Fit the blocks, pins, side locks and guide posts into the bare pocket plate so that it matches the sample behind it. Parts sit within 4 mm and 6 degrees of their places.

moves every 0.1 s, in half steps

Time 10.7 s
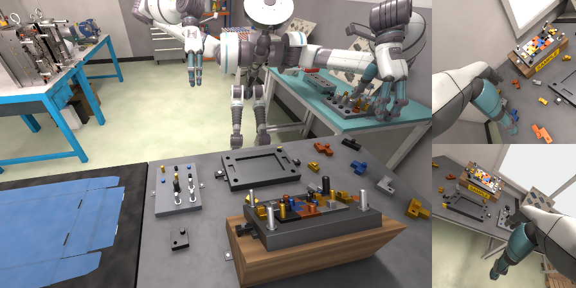C540 R481573448500600501500501400119t521486652i530630654m506630655e407528563 L619575387500600500500500600119t522514652i530370654m506370654e700576474

hold
B501498500
B502494500
B504488500
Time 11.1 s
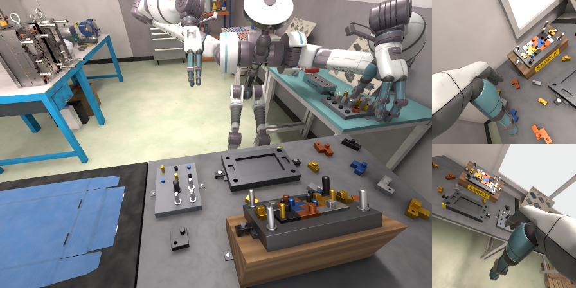C540 R480573448500600501500501400119t521486652i530630654m506630655e406528563 L618575387500600500500500600119t522514652i530370654m506370654e699576473

B506482499
B509477499
B510472499
B512469499
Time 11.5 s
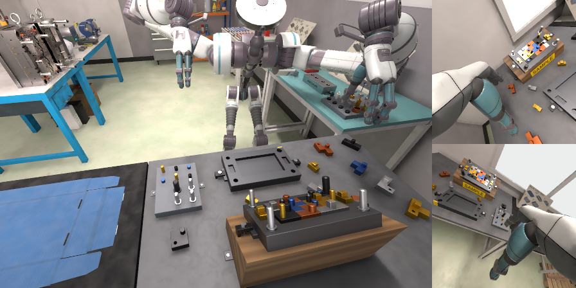C540 R469573444500600501499501400119t521486652i530630654m506630655e397528560 L607575383500600500500500600119t522514652i530370654m506370654e690576470

B513466499
B513464499
B513463499
B513463499
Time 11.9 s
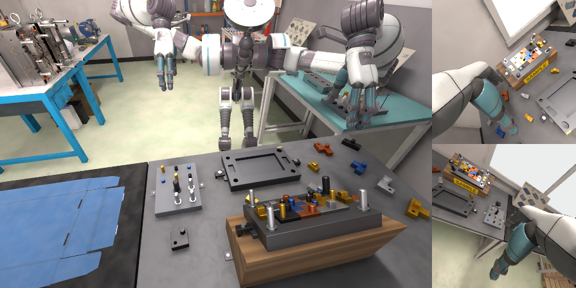C540 R453573439500600501499501400119t521486652i530630654m506630655e382528555 L591575377500600500500500600119t522514652i530370654m506370654e675576464

B513464499
B513466499
B512470499
B510474499
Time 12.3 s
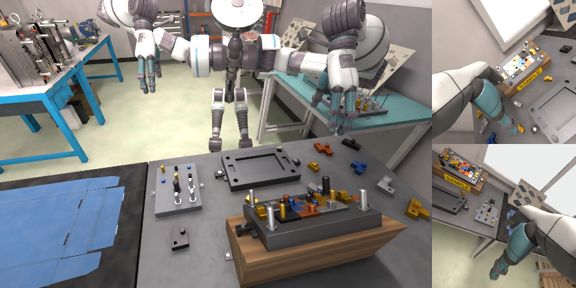C540 R438573434500600501499501400119t521486652i530630654m506630655e367528550 L576575372500600500500500600119t522514652i530370654m506370654e660576458

B508478499
B506483500
B503489500
hold
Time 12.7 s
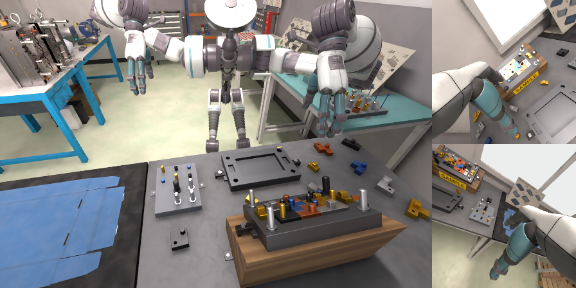C540 R432573432500600501499501400119t521486652i530630654m506630655e360528548 L569575369500600500501500600119t522514652i530370654m506370654e652576455

hold
hold
hold
hold
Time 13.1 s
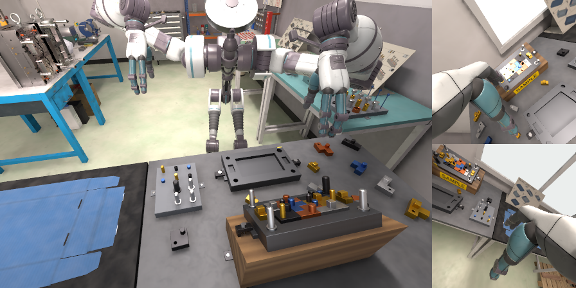C540 R433573432500600501499501400119t521486652i530630654m506630655e360528548 L570575370500600500501500600119t522514652i530370654m506370654e652576456

hold
hold
hold
hold
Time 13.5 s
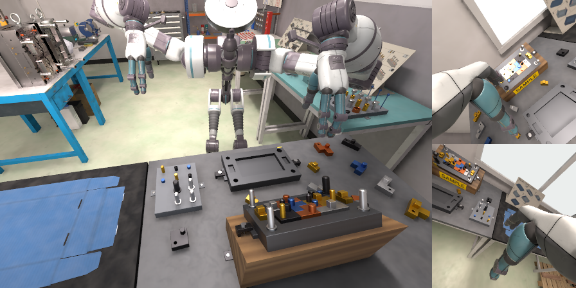C540 R432573432500600501499501400119t521486652i530630654m506630655e360528548 L570575370500600500501500600119t522514652i530370654m506370654e652576455

Lm500501500
Li498500500m500515501
Li495500500m500553484
Li493500499m502570455
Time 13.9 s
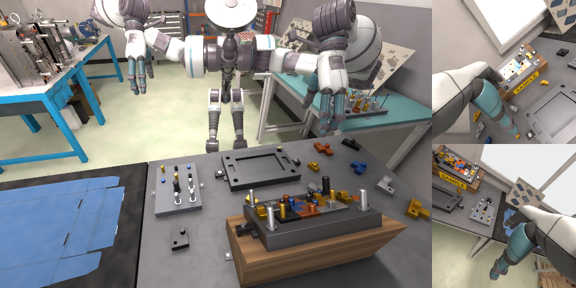C540 R432573432500600501499501400119t521486652i530630654m506630655e360528548 L570575370500600500501500600104t522514652i526371653m506408647e652576456

Li494500499m503553446
Lm502522460
Lm501505483
Lm500502492
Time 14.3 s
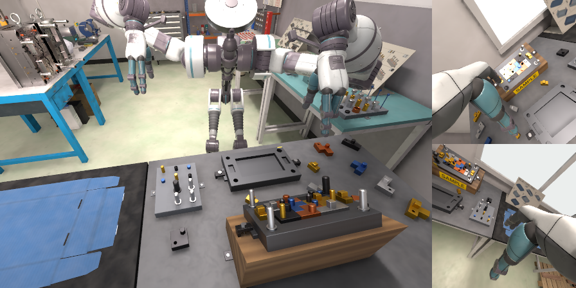C540 R432573432500600501499501400119t521486652i530630654m506630655e360528548 L570575370500600500501500600085t522514652i522371653m508445598e652576456

Lm500500495
Lm500500496
Lt500499500i500505501
L504502499500502500500t500496501i500511502
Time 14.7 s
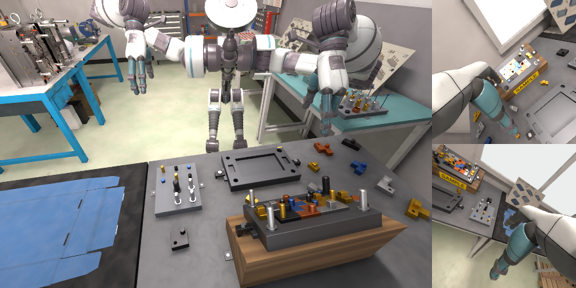C540 R432573432500600501499501400119t521486652i530630654m506630655e360528548 L570575370500600500501500600083t522513652i522374653m508446593e652576456

L510504499t500493502i500513502
L520508497500506500500t500491501i500513501
L527512497500508500500t500489500i500511500
L537518496500510500500t500489500i500511500
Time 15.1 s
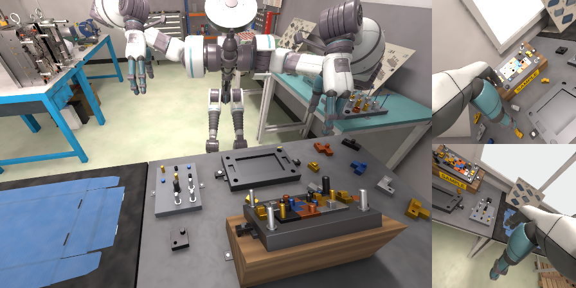C540 R432573432500600501499501400119t521486652i530630654m506630655e360528548 L573576369500600500505500600065t522503654i522389655m508446593e655578458

L543522496500512500500t499490500i499511500
L549524494500514500500t499490500i499511500
L552526493500516500500t500489500i500511500
L555530494500516500500t500490500i501511500
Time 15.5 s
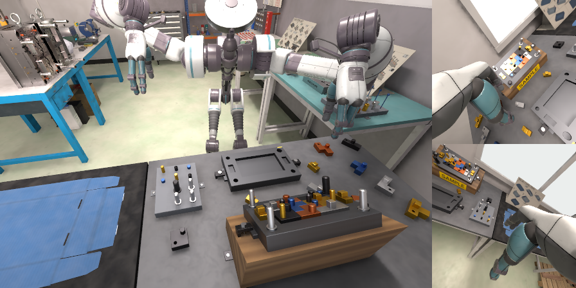C540 R432573432500600501499501400119t521486652i530630654m506630655e360528548 L583581368500600500515500599046t521490653i521403655m508446593e661582463

L555534494500516500500t500490500i501511500e531516536
L555536494501516502500t500490500i501511500e532516540
L552536493501516502500t500490500i501510500
L551538494500516500500t500490500i500505500
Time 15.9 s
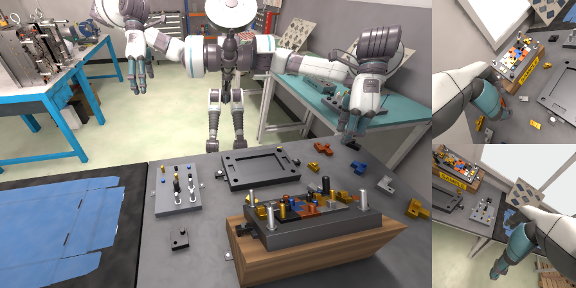C540 R432573432500600501499501400119t521486652i530630654m506630655e360528548 L596589367500600500528500596025t521477654i523417655m508446593e667586471

L549542494500516500500t500489500i500504500
L549542494500514500500t500489500i500502500
L549542494500514500500t501495499i501508499m500500499
L549542494500514500500t500499500i500501500m500500501
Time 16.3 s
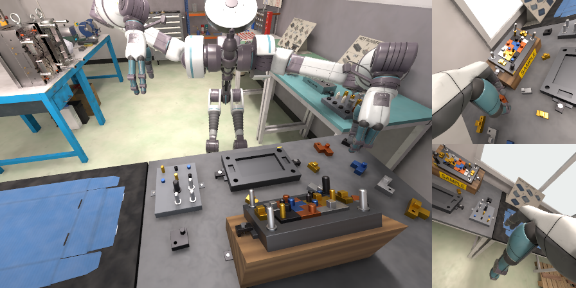C540 R432573432500600501499501400119t521486652i530630654m506630655e360528548 L606598365500600500538500592012t522466653i523422654m508446592e671590477

L549542494500514500500t500498500i500499500m500500501
L549542494500514500500
L549544494500514500500e515506525
L549542494500514500500e511510521
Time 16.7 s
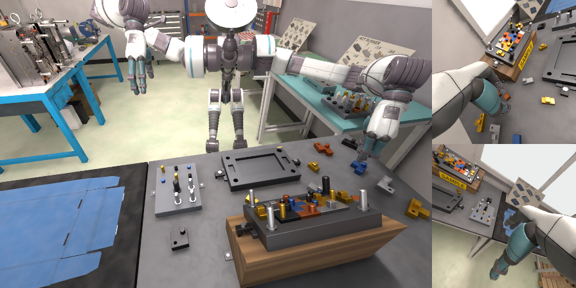C540 R432573432500600501499501400119t521486652i530630654m506630655e360528548 L617607364500600500548500588011t522464653i523420655m508446593e674593482

L549540494500514500500e508514518
L549540494500516500500e507512515
L552540493500516500500
L552538493500516500500
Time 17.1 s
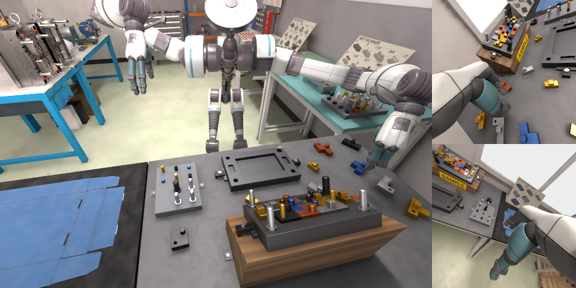C540 R432573432500600501499501400119t521486652i530630654m506630655e360528548 L627616363500600500557500582011t522464653i523420655m508446593e675596485

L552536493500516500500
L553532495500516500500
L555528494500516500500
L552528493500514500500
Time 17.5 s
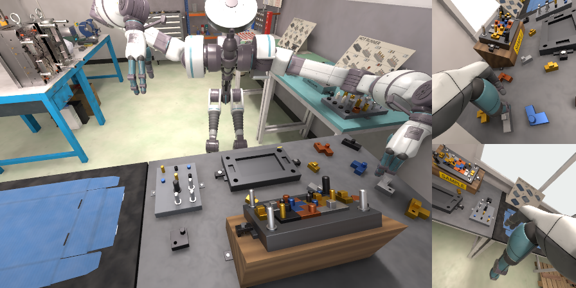C540 R432573432500600501499501400119t521486652i530630654m506630655e360528548 L637622361500600500566500575011t522464653i523420655m508446593e675598485

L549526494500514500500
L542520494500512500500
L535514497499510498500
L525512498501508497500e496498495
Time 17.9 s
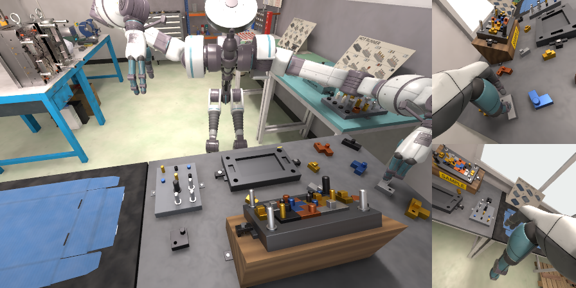C540 R432573432500600501499501400119t521486652i530630654m506630655e360528548 L647626360500600499572501569011t522464653i523420655m508446593e674600484

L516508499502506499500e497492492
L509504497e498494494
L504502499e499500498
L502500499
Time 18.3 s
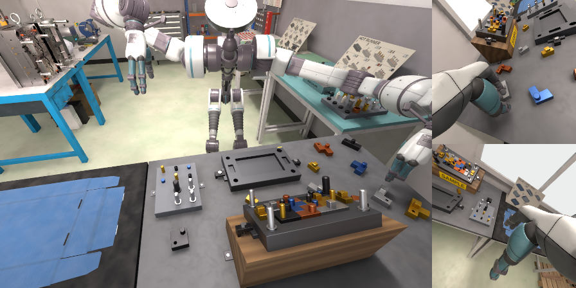C540 R432573432500600501499501400119t521486652i530630654m506630655e360528548 L649627360500600500574500567011t522464653i523420655m508446593e674599483

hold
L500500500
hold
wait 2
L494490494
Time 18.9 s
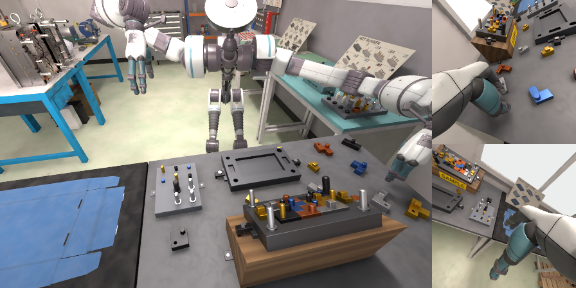C540 R432573432500600501499501400119t521486652i530630654m506630655e360528548 L649627360500600500574500567011t522464653i523420655m508446593e674599483

L487480485
L477476476
L473480469499498498500
L466488463
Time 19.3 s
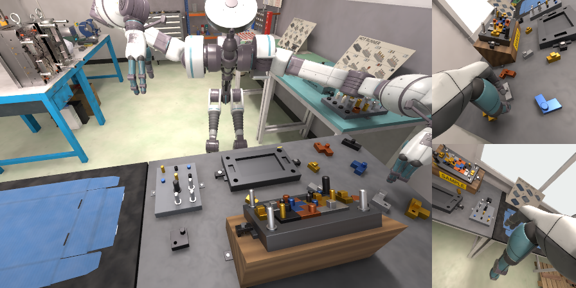C540 R432573432500600501499501400119t521486652i530630654m506630655e360528548 L645623356500600500574500568011t522464653i523420655m508446593e671598478

L466498461
L466512463500498500500
L470518468
L477522476
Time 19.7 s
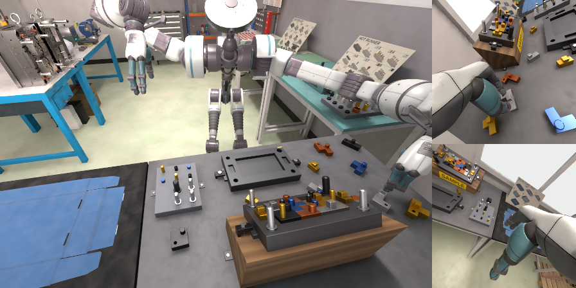C540 R432573432500600501499501400119t521486652i530630654m506630655e360528548 L637625347500600500573499569011t522464653i523420655m508446593e665599471

L484518482499498498500
L492512490
L496506495
hold
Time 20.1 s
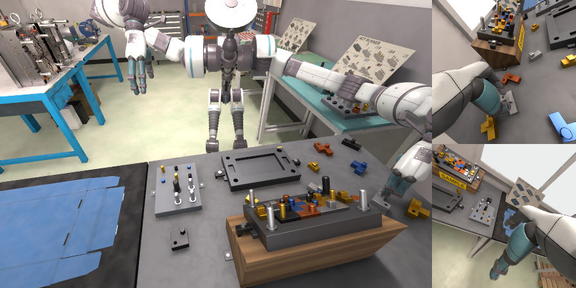C540 R432573432500600501499501400119t521486652i530630654m506630655e360528548 L636628345501600500572499569011t522464653i523420655m508446593e664600469

hold
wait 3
L500510500
L500518500
L500522500501500502500
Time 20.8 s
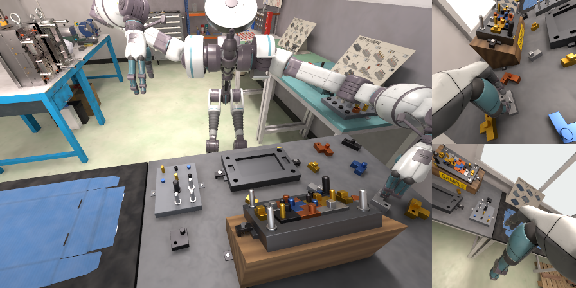C540 R432573432500600501499501400119t521486652i530630654m506630655e360528548 L636629345501600500572499569011t522464653i523420655m508446593e664601469

L502520499
L500516500
L500508500e503500508
L500504500e504492507
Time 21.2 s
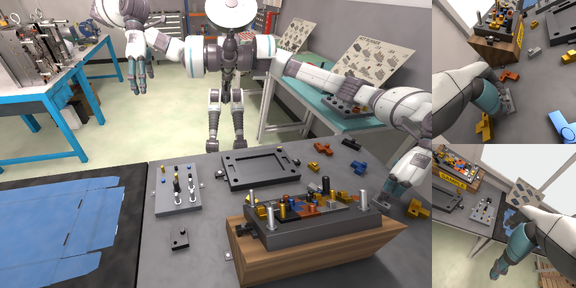C540 R432573432500600501499501400119t521486652i530630654m506630655e360528548 L636633345500600500572499569011t522464653i523420655m508446593e664602469

Le504496505
L500502500
hold
hold
L500500500t500496500i500503500
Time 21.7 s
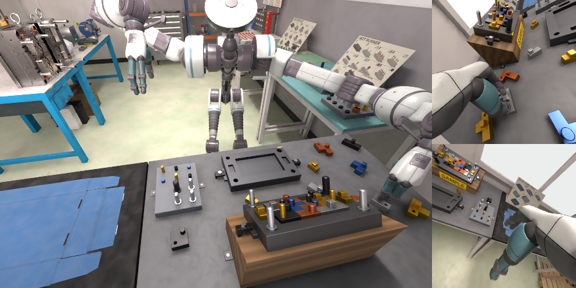C540 R432573432500600501499501400119t521486652i530630654m506630655e360528548 L636633345500600500572500569011t522464653i523420655m508446593e664601470

Lt500495500i500504500
Lt500495500
Lt500495500i501504500
Lt500495500i501504500
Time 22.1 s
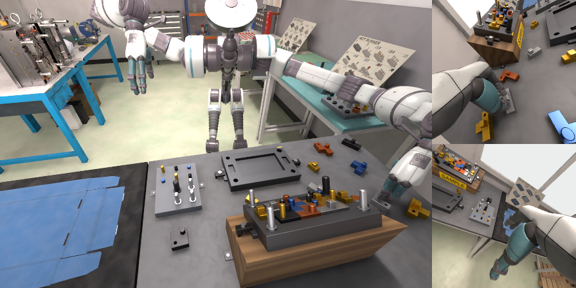C540 R432573432500600501499501400119t521486652i530630654m506630655e360528548 L636633345500600500572499569003t522458654i524425655m508446593e664601470

Lt499500500i501504500
L500500500t500495498i500504499m500500499
Lt501487496i501512496m500500496
Lt502479493i503519493
Lt502478492i503520492m500500496
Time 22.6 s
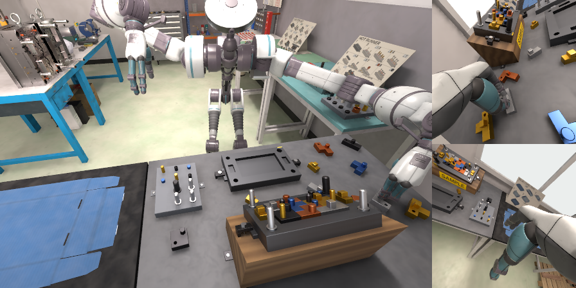C540 R432573432500600501499501400119t521486652i530630654m506630655e360528548 L636633345500600500572499569000t522456653i524427655m508446590e664601470

Lt502477492m500500496
L500498500i504520492m500500496
L500496500m500500496
L500490500t503478492m500500496
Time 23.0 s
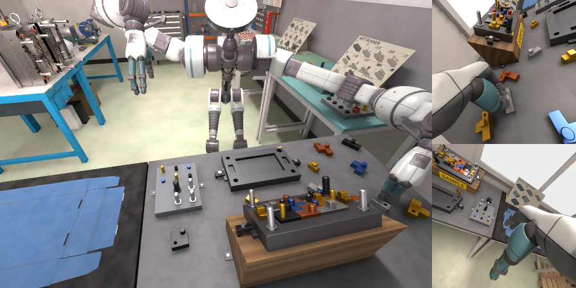C540 R432573432500600501499501400119t521486652i530630654m506630655e360528548 L636633345500600500572499569000t521456653i525427655m508445585e664601470

L500482500
L500472500i502521492m500500496
L498468501
L499468503m500499497
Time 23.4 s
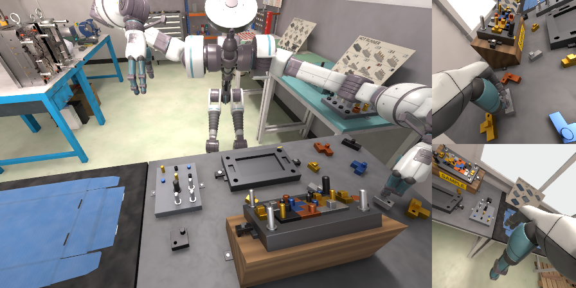C540 R432573432500600501499501400119t521486652i530630654m506630655e360528548 L636628345500600501572499569000t521455653i524426655m509445581e664600469

L499476503
L500482500
hold
hold
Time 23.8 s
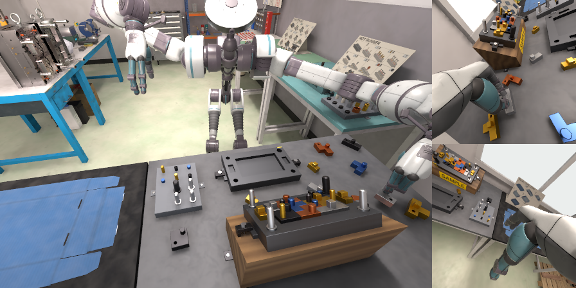C540 R432573432500600501499501400119t521486652i530630654m506630655e360528548 L636625345500600501572499569000t521455653i524426655m509444579e664598468

hold
Lt504479493m499503502
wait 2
Lm500502502
Lm500502502
Lm500502502
hold
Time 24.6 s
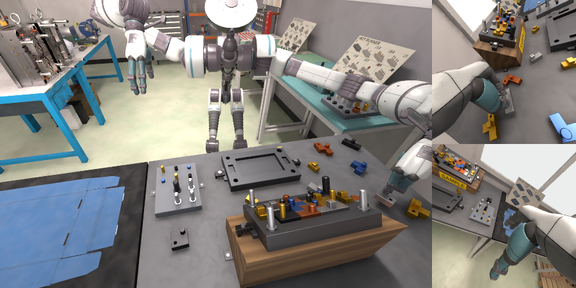C540 R432573432500600501499501400119t521486652i530630654m506630655e360528548 L636625345500600501572499569000t521455653i524426655m508450584e664599468

hold
hold
L492496503498492501500
L485494505498486501500
L478492510498480501500
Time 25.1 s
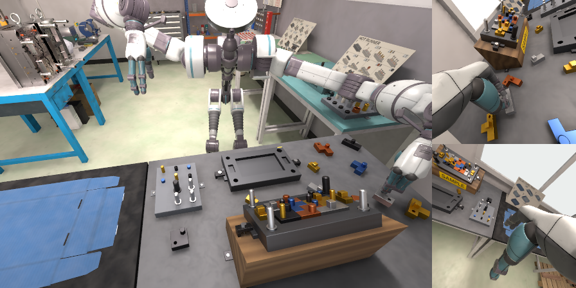C540 R432573432500600501499501400119t521486652i530630654m506630655e360528548 L634625346500600500567500574000t521455653i524426655m508450584e665599470

L472490511500474500500
L465490514500468500500
L463488515498464501500
L459486516498464501500
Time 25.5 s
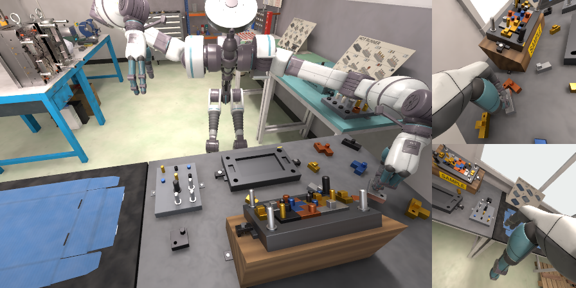C540 R432573432500600501499501400119t521486652i530630654m506630655e360528548 L627623349500600500548500588000t521455653i524426655m508450584e669599475

L459486516498462501500
L459484516498462501500
L459482516498462501500e506488506
L458480514500462500500e503484501
